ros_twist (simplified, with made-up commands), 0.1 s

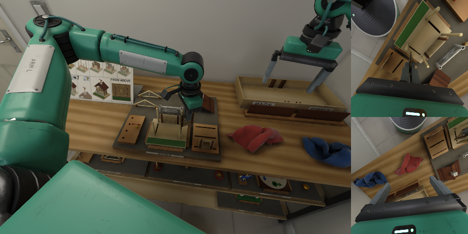R 624 -100 314, 1 0 -100, 0 100 0, 110. L 516 171 147, 1 0 -100, 70 71 0, 4. Camera 128 36 573, 62 30 -72, 44 -90 0

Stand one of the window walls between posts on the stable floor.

right_twist: {linear: {x: 0.000, y: 0.001, z: 0.000}, angular: {x: 0.00, y: 0.00, z: 0.00}}
right_gripper: {position: 0.110}
left_twist: {linear: {x: -0.034, y: 0.140, z: 0.063}, angular: {x: 0.03, y: 0.01, z: 0.74}}
left_gripper: {position: 0.000}
